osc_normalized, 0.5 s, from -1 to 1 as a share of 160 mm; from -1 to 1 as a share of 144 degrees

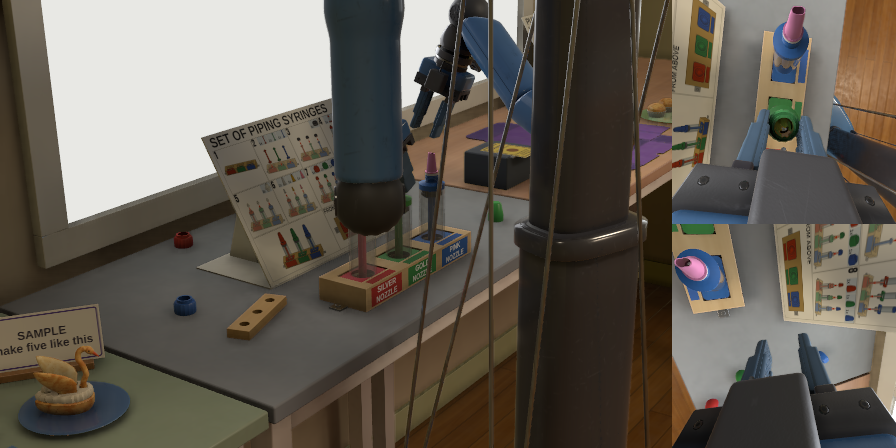R 467 -156 1078, 25 26 -93, 84 42 34, 34. L 323 6 1036, 14 -42 -90, -95 -33 0, 34. Base. Camera -1122 954 1554, 82 -47 -33, -50 -86 -3

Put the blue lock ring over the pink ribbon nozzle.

[0.000, 0.000, 0.000, 0.000, 0.000, 0.000, 0.28, 0.001, 0.001, 0.022, 0.000, 0.000, 0.000, -0.13, 0.000, 0.000, 0.000]
